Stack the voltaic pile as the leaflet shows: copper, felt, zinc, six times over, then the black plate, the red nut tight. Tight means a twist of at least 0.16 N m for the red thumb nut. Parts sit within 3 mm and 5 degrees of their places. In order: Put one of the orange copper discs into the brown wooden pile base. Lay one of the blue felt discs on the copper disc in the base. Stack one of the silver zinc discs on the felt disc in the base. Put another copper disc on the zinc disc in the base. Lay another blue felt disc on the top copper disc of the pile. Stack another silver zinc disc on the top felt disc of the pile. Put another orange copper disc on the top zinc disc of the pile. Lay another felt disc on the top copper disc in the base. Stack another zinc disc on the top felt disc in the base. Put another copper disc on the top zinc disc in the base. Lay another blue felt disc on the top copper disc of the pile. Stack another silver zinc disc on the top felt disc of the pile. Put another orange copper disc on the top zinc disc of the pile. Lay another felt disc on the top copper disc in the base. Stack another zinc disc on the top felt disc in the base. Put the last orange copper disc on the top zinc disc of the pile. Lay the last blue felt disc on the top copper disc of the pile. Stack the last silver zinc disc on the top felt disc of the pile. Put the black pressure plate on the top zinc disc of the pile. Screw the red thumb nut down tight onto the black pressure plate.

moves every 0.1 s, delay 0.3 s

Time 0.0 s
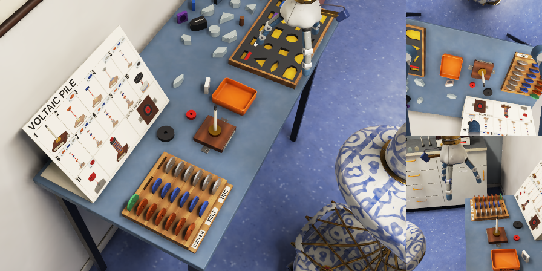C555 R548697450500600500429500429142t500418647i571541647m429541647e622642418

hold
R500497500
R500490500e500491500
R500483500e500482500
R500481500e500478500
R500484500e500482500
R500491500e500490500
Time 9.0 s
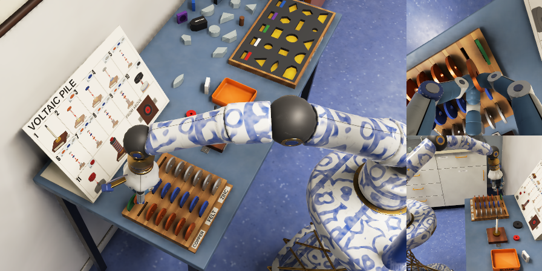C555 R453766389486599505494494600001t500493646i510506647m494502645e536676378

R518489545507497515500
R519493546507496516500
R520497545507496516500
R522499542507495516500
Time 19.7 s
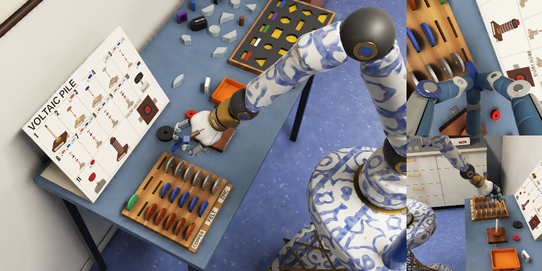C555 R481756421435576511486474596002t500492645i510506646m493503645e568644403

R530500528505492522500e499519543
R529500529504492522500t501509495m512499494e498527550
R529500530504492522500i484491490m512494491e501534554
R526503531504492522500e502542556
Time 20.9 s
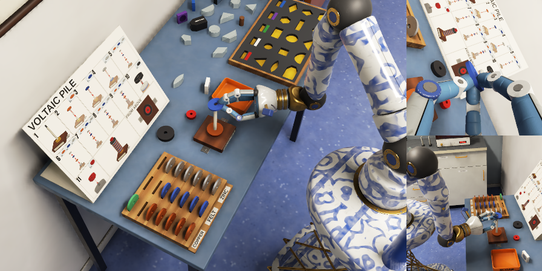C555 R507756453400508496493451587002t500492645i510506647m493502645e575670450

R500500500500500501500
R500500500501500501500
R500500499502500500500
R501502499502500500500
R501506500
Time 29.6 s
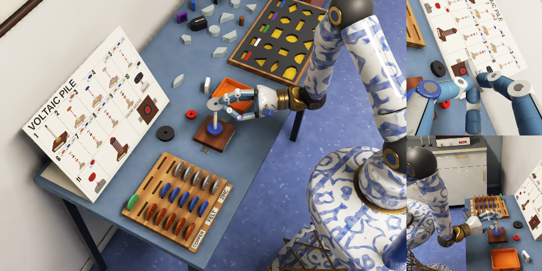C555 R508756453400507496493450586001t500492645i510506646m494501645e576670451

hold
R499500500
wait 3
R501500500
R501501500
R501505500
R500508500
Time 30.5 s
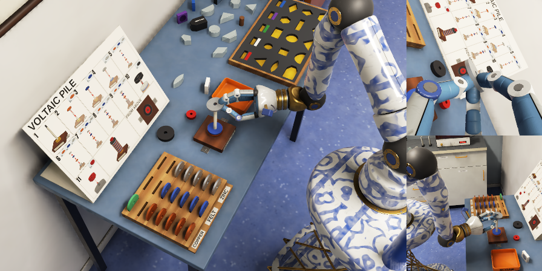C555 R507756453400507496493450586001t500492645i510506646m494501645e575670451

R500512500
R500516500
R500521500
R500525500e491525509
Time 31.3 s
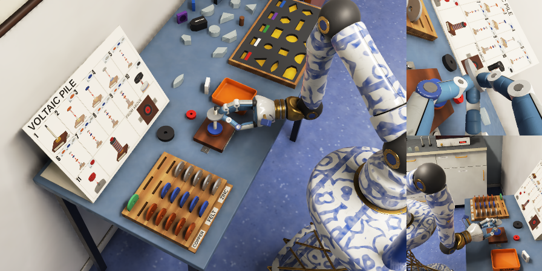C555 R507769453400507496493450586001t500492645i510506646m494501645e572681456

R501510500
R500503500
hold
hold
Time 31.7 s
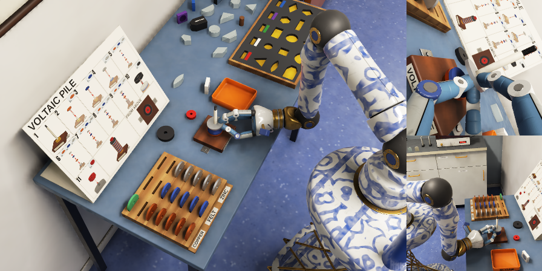C555 R508779453400507496493450586001t500492645i510506646m494501645e570693460

R501499500t500506497i490494495m509496495
Rt500501500i499500500m501500500
R502500500t500499500i501500500m499500500
R503500500t500498499i501500499m499501499
R507499500t500498499i501500499m498501499
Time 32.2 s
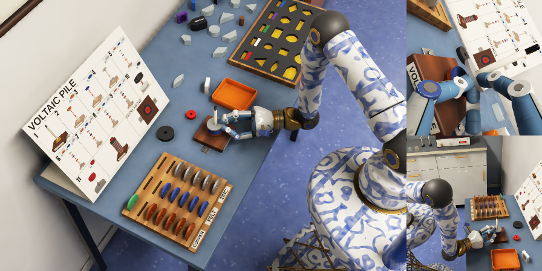C555 R508779453400507496493450586001t500492645i510506646m494501645e570693460

R510496500500500499500t500498499i502501499
R509485497498501495500m498501500
R504474492497502489500t500499500i500501500m497502500
R491470483496503484500t500498501m496504501
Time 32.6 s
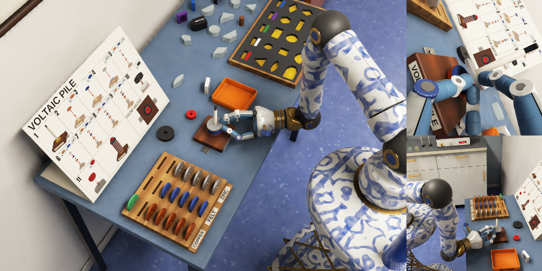C555 R510779453400508496493450586006t500489645i513507646m492503645e572692460

R478471475495504481500t500497501
R468480468494505478500t500497501m498503501e488439438
R462489463494506476500t500498501
R459495461495506475500i501500500
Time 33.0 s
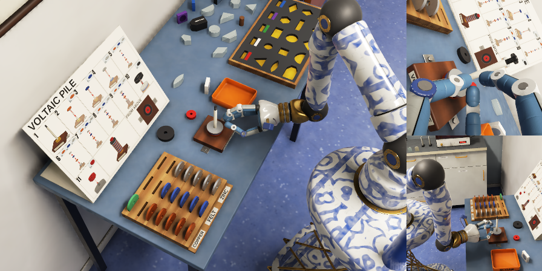C555 R510770449403522498488455589010t500488645i513508646m489504645e572675452

R459497461495506475500
R461498460495507475500
R463498458495507475500
R465498455495507475500
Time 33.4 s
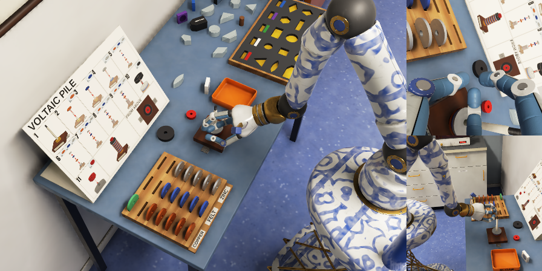C555 R495766434416554503482468593014t500485646i513508646m487507646e567653426

R467499453495507475500
R469500452495507476500e471514463
R470500453496507476500e467523470
R471504456497507476500
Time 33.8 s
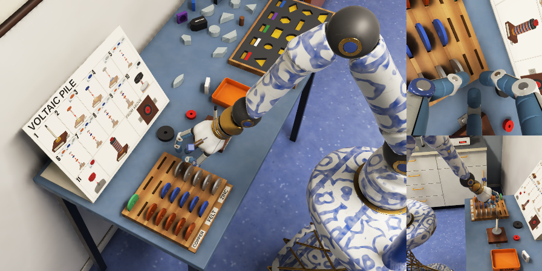C555 R479766415441581505483482597015t500485646i514508646m487507646e562649406

R472509458496507478500
R476516466496507480500
R482521476497505483500
R490521487498503490500
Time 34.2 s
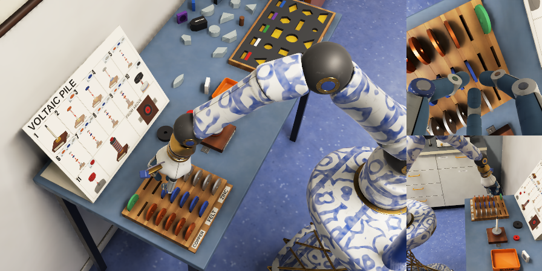C555 R467767394475597503489494599015t500485646i514508646m487507646e548658392

R497517496
R500509500
hold
hold
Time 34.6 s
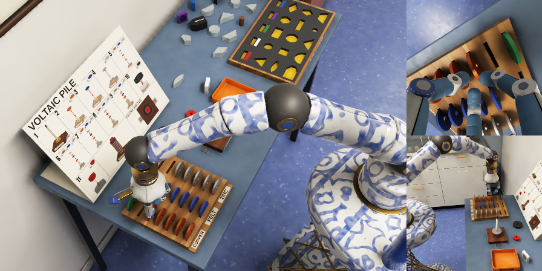C555 R459775382500600500496500600015t500485646i514508646m487507646e534679387

hold
hold
R500504501t500502500i498499500m502499500
R500507501t500504500i496498500m504498500
R500505500t500504500
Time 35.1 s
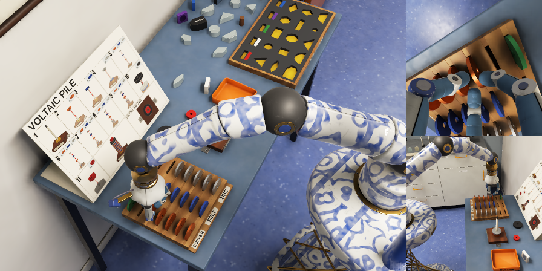C555 R459778382500600500496500600015t500485646i514508646m487507646e533680387

Rt500504500i496498500m504498500
Rt500505500i500500499m500500501
Rt500505500i500500499m499500500
Rt500505500
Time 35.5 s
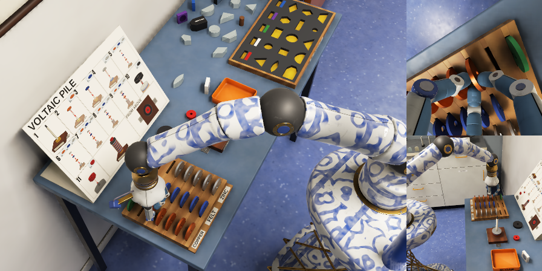C555 R459780382500600500496500600009t500488646i512507647m490506647e533681387

Rt500503498i494496497m506497497
Rt500507495i486491493m513493493
Rt500512492i479488488m519489488
R500494500t500513492i480488487
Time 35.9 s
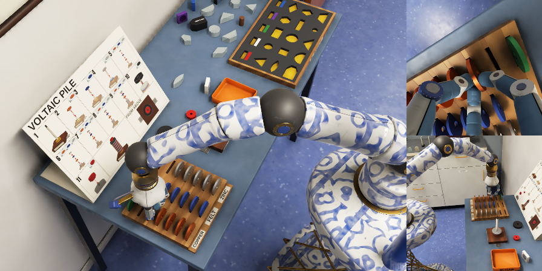C555 R459780382500600500496500600007t500492647i513508647m490506647e533681387

R501487501i481489488m517492489
R502479502501499504500
R503472504502497508500
R506466512503495513500m516492489
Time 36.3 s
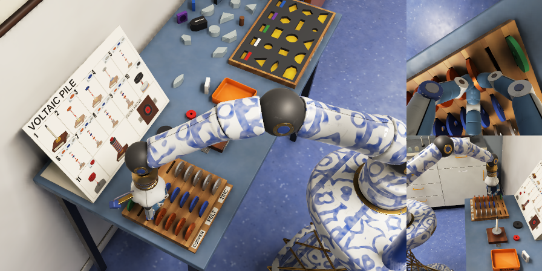C555 R459779382500600500496500600001t500493646i510506646m494502645e533681387

R510464523503494518500
R515470536503493521500
R519478545504493523500
R522487549505493524500
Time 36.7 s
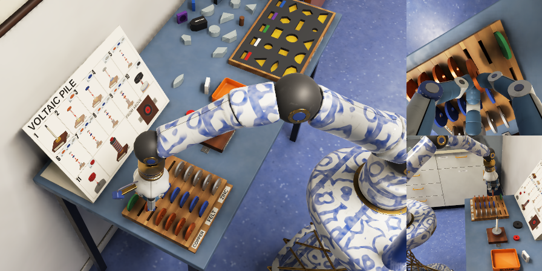C555 R460767385487599502492497600001t500493646i510506646m494502645e540668388

R524494550505493524500
R528497548505493523500
R531498546505494523500e529493546
R536498541505494524500e526499543
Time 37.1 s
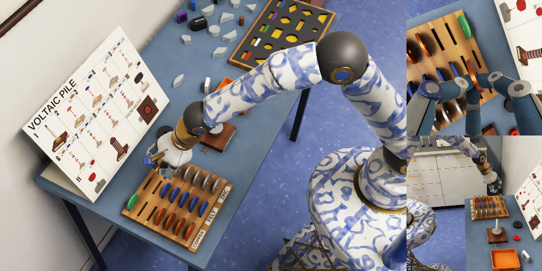C555 R468757406450586504483485597001t500493646i510506646m494502645e562648401

R540498536505493525500e521505541
R543499533505493525500e516511542
R544500531505494524500
R543500530505494523500
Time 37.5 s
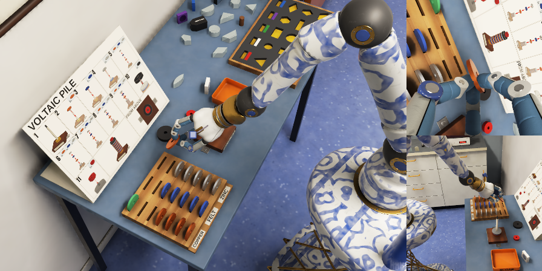C555 R479755424425566505482473595001t500493646i510506646m494502645e571646415

R540500530505494523500
R531503532504494521500
R522506532504495518500
R511509525503497513500
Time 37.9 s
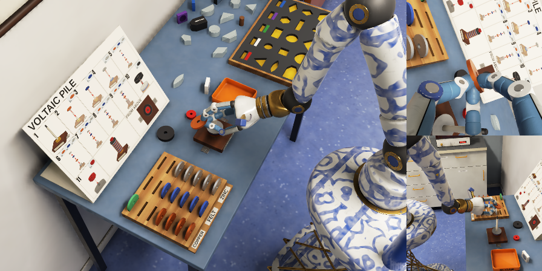C555 R498754438406535501486459590001t500493646i509507646m494502645e577653434

R501509517502498507500
R498506509501499503500
hold
hold
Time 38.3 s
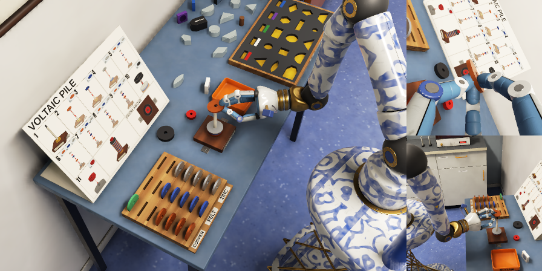C555 R508755451400509496492451587001t500493646i509507646m494502645e582670454

hold
R500501499504500500500
R501502499508500501500
R501504499506500501500
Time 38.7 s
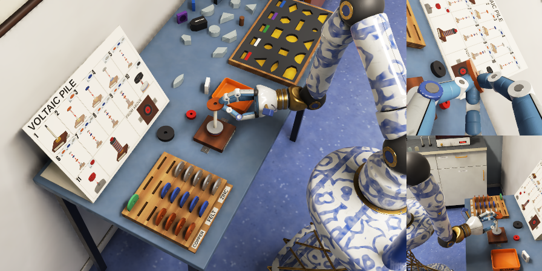C555 R507756453400507495492450586001t500493646i509507646m494502645e582671454

R500507500
R500512500
R500516500
R500519500
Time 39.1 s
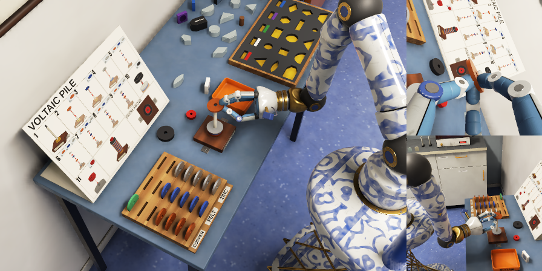C555 R508757452400507496493444582001t500493646i509507646m494502645e582672455

R500522500e492521508
R500527500
R500530500
R500526500
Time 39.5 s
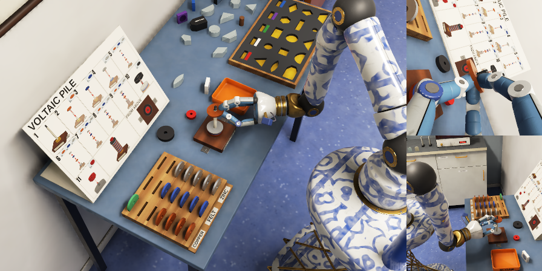C555 R508764453400506496493444582001t500493646i509507646m494502645e580679458

R500518499
R500509499
hold
R500500500500500499500
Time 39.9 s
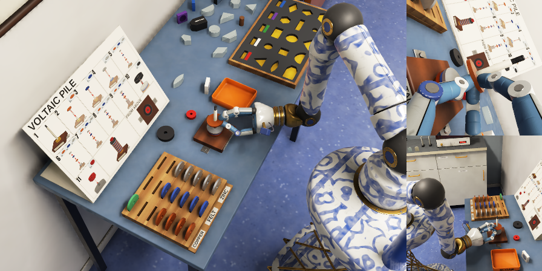C555 R507776453400506496493444582001t500493646i509507646m494502645e577691463

hold
Rt500510494i486491491m513494492
R501499500t500503499i495497498m504498498
Rt500499500i501500500m499500500
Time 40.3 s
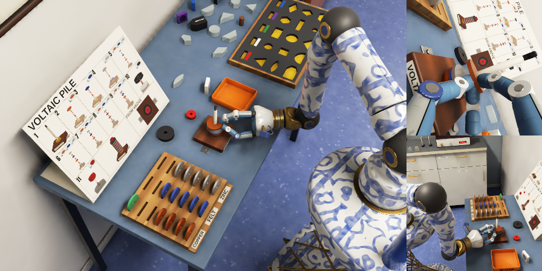C555 R508778453400507496493444582001t500493646i509507646m494502645e577693463

R502500500t500499500i501501500m499501500
R503500500t500499499i501501499m499501499
R506499500t500498499i501501499m498501499
R509497500500501499500t500497500i503501500m498502500
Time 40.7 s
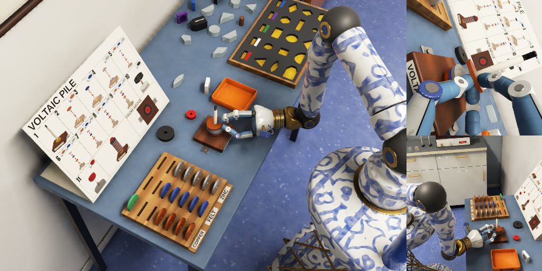C555 R508778453400507496492444582004t500491646i511507647m492502645e577693463

R509488498498502495500i502501500m498502500
R505479495497503490500t500499500i501500500
R494474487495504484500t500498500i499499500m498502501
R481474480494505479500t500498500m498502501
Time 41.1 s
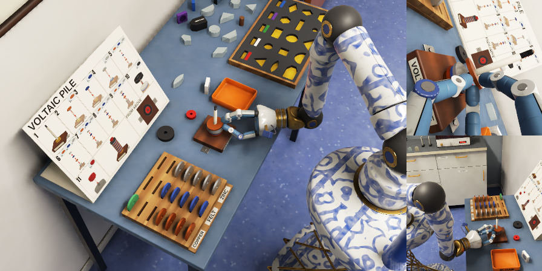C555 R510778453400508496493444582008t500489646i512508646m490503645e578692463

R472481476493506477500t500497500i500499500m498503501
R468489473493507477500m498502501
R466494473494507476500t500499501
R465497472494507476500
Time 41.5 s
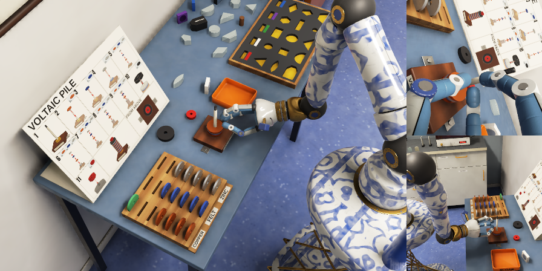C555 R508768448405530501486452587012t500486646i513508646m488505645e577668450

R467498470494507476500
R469498469494507476500
R471498467494508476500
R473499465494508476500
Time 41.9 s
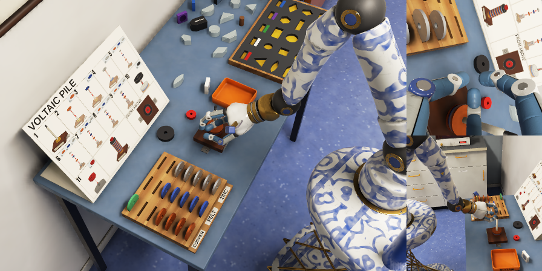C555 R494766436421561505481467592014t500485647i513508646m487507646e571652427

R474500463494508476500e471507462
R475501463495508476500e468515469
R476505465496508476500
R477510467496508477500
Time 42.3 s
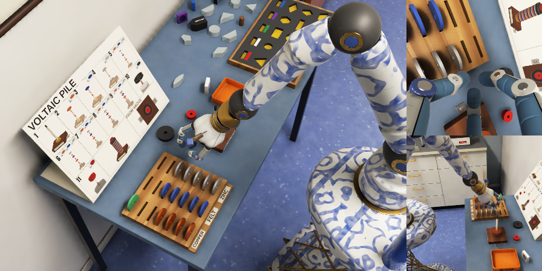C555 R481766421448585506482483597014t500485647i513508646m487507646e564649410

R480517473496507479500
R484522481496506482500
R492520491497504489500
R498515497
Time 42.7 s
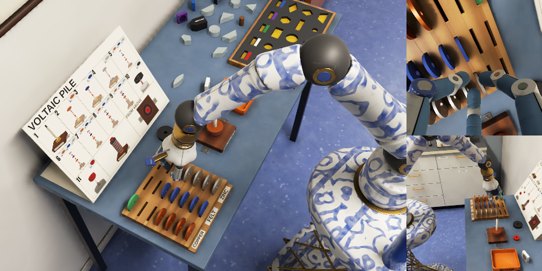C555 R472769404482598503490495599014t500485647i513508646m487507646e548659398

R501508500
R500502501
hold
hold
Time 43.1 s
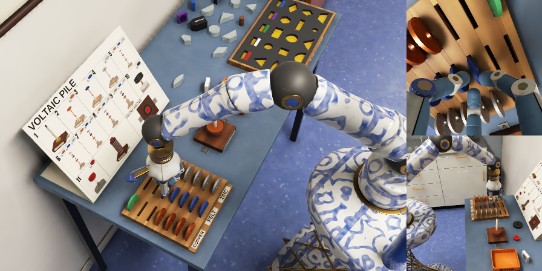C555 R468777399500600500496500600014t500485647i513508646m487507646e538672397

hold
hold
R500504500t500506499i496498500m504498500
R500508500
R500507500t500505500i496498500m504498500
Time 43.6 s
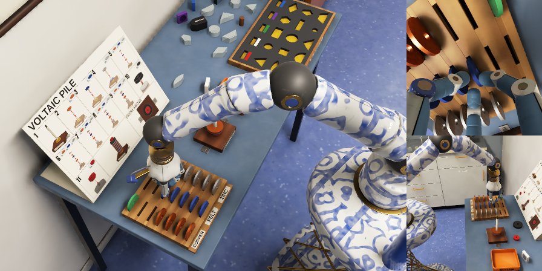C555 R468778399500600500496500600014t500485647i513508646m487507646e538673397

Rt500499500i500499500m504498500
Ri500500499m504498500
Rm505498500
Ri499500500m505498500
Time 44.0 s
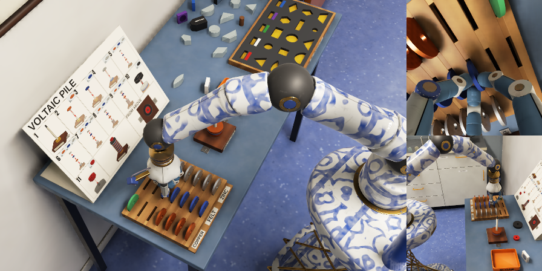C555 R468780399500600500496500600007t500490647i511507647m490505647e537674397

Rt500503499i495498498m504498497
Rt500508497i489494495m509495494
R500499500t500511494i484491490m514493489
R500494500t500510495
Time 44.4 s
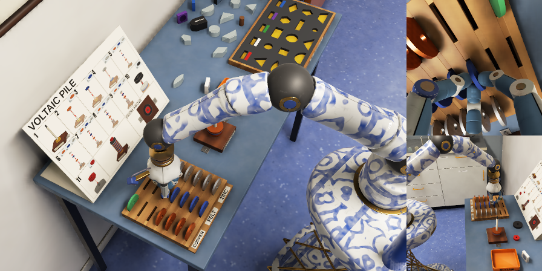C555 R468780399500600500496500600007t500488646i513507647m493503648e537674397

R501487500500500501500i485492491
R502477502501499505500
R503469504503497511500
R508465511504495518500
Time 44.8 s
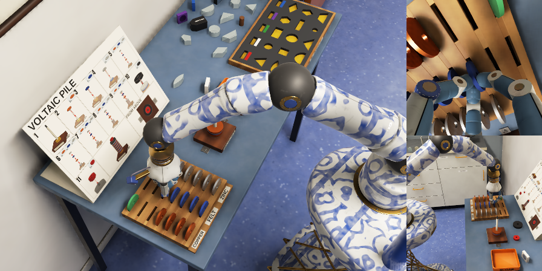C555 R468779399499600500496500600002t500491645i511505646m494502645e537673397

R513465519505493522500
R517471528506493524500
R521479534506493525500
R524487537506492525500
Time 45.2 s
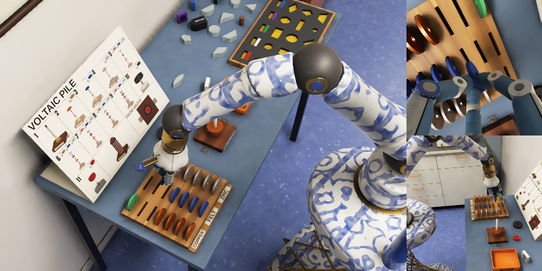C555 R470765403478598504491494599002t500491645i511505646m494502645e547660397

R527493538506493524500
R529497536506493524500e528495538
R531498534506492525500e521502539
R534498531505492526500e515508540
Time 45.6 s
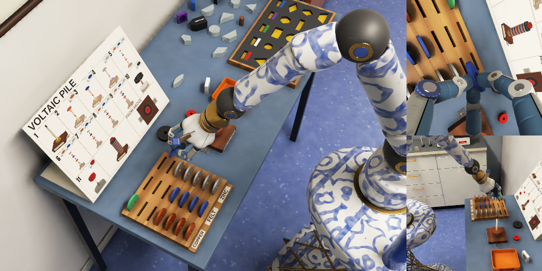C555 R478757418443582507484480597002t500491645i511505646m494502645e566645403

R536499529505492526500
R536499529505492526500
R535500530505493525500
R531502532505493525500
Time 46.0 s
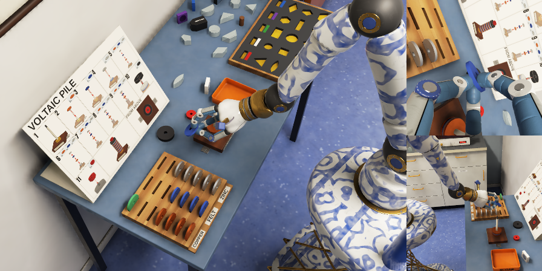C555 R492755433416554506484466593002t500492645i511505646m494502645e576645419

R524505533505493524500
R513509527503495517500
R503510519502497509500
R499507509501498504500
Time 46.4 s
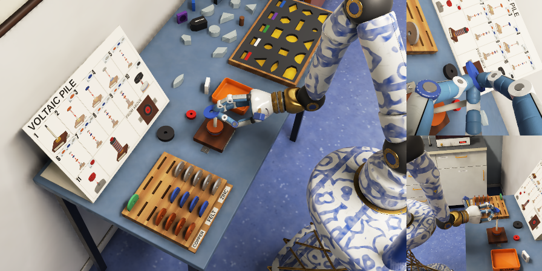C555 R505753446402520499490454588002t500492645i511505646m494502645e580658442

hold
R500501501
hold
hold
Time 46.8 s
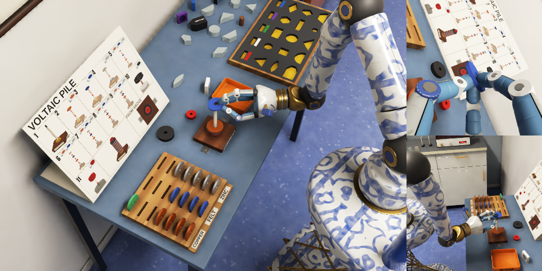C555 R507756453400507495492450586002t500492645i511505646m494502645e582670454

R500504500
R500508500
R500512500
R500515500
R500518500
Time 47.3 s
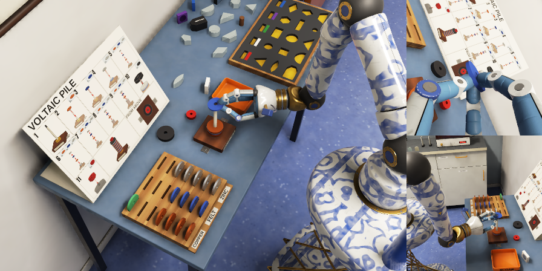C555 R507756453400507495492450586002t500492645i511505646m494502645e582671455

R500521500
R500527500
R500530500e492530510
R500525500e491525506
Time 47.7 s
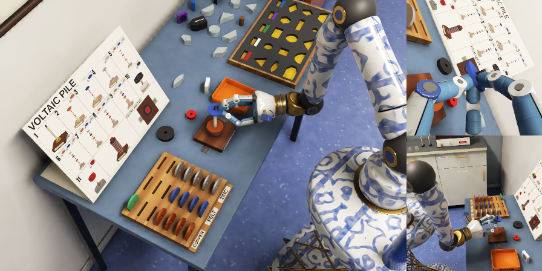C555 R507764453400507495492450586002t500492645i511505646m494502645e580680459

R500517499e495517504
R500509499
hold
R500500500500500500500
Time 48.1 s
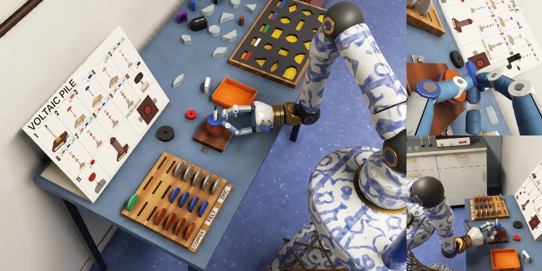C555 R507775453400507495492450586002t500492645i511505646m494502645e577689462

hold
Rt500506497i489494494m510496494
R501499500t500502499i496498498m503498498
Rt500499500i501500500m499500500
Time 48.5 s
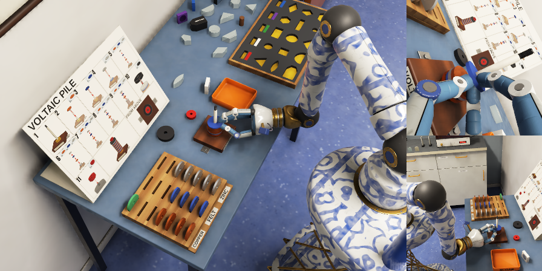C555 R507777453400507495492450586002t500492645i511505646m494502645e577692463

R501500500t500499500i501501500m499501500
R503500500t500498500i501501500m499501500
R507499500t500498500i501501500m498501500
R510496500500501499500i501501499
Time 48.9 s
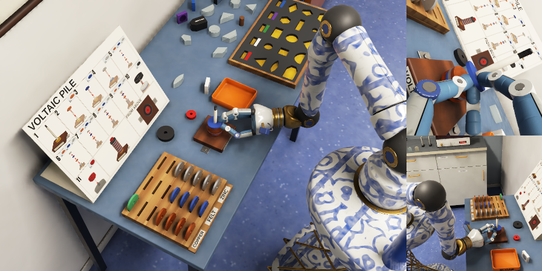C555 R507777453400507495492450586004t500490645i512506646m493502646e577692463

R509487498499503493500m499501500
R504477494498506485500t500498500m497503500
R494474486497508479500t500498501i500500501m496504501
R485477480496509477500t500497501
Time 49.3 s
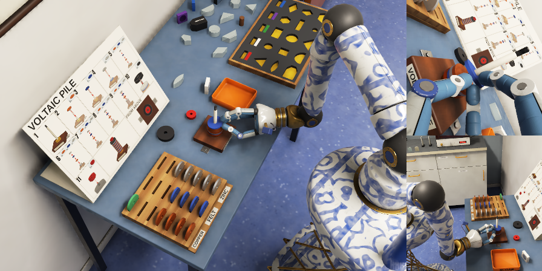C555 R510776453400508496492451587008t500488646i513507646m491503646e578691463

R479484476495509476500
R476490475495509475500
R474494475494509475500
R473497476494509475500
